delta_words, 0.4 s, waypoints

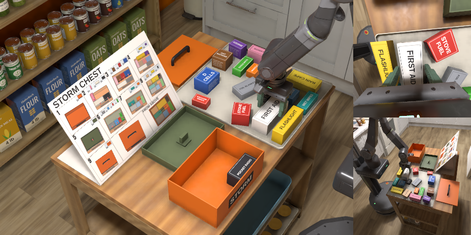R 261 1154 1169, 0 100 0, -80 0 60, 67. Camera 1215, -3 71 70, 100 4 0

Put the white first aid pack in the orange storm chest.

R up 7 close 17
